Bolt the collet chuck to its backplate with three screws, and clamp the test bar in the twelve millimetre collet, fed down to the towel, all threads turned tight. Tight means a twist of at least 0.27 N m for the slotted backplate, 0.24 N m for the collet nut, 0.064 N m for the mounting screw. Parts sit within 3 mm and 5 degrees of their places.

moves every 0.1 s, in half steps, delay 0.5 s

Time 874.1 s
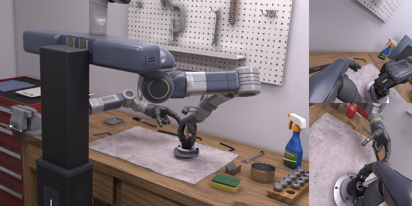C514 R542652663500600499447501585047t512515624i525577625m507577625r491540562l479539556e578566576 L524641690551547428418500442093t515507624i524399625m507399625r490460566l478461559e410631673

R499500498
Rr500501501
hold
hold
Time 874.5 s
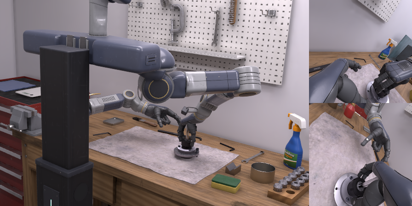C514 R542652663500600500448500585053t515512624i524581625m507580625r491540564l479539558e578566576 L524642690551547428418500442093t515507624i524399625m507399625r490460566l478461559e410631673

R500498500499464498500e501558493
R500496500499428498500
R499498498500410500500
R497498499500396500500
R497498499498388501500
R496498500498388501500
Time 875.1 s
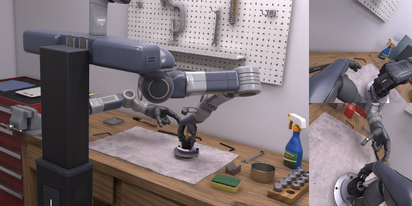C514 R542652663501600499444501583053t515512624i524581625m507580625r490540566l478539559e578566576 L524642690551547428418500442093t515507624i524399625m507399625r490460566l478461559e410631673

R496498500500388500500t500506500i500495500m500495500
R497498499500386500500
R499498498499408498500i500495500m500495500
R499498498499456498500t500500501i500499500m499500500
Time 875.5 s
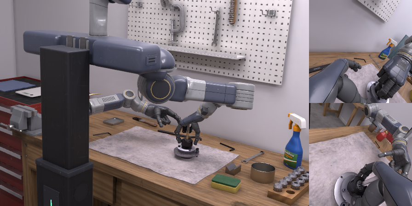C514 R543652663501600500403501525053t515512624i524581625m507580625r490540566l478539559e576580583 L525642690551547428418500442093t515507624i524399625m507399625r490460566l478461559e410632673

R499498498499512498500t501514498i499493499m499494498r500500498l500500499
R501500497499566498500t502530493i499486498m500487496r500500497l501500497
R502500495499598498500t504541486i498480495m500482494r500500497
R500500496500610500500i498480495r500500497l501501497
